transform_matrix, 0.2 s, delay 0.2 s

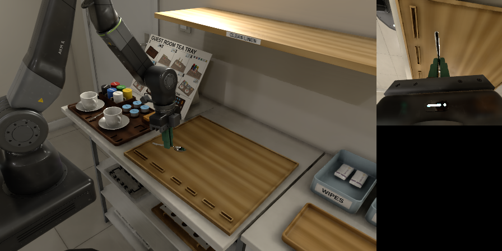R 423 -175 923, -1 -13 -99, 99 15 -3, 5. Base. Camera -119 -700 1459, 66 54 -52, 65 -76 4
matrix: -0.148 0.989 -0.007 0.423 0.981 0.146 -0.127 -0.175 -0.125 -0.025 -0.992 0.923; gripper: 0.005
base: 0.000 0.000 0.000

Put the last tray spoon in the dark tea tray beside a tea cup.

matrix: -0.438 0.899 -0.006 0.423 0.896 0.435 -0.093 -0.122 -0.081 -0.046 -0.996 0.923; gripper: 0.000
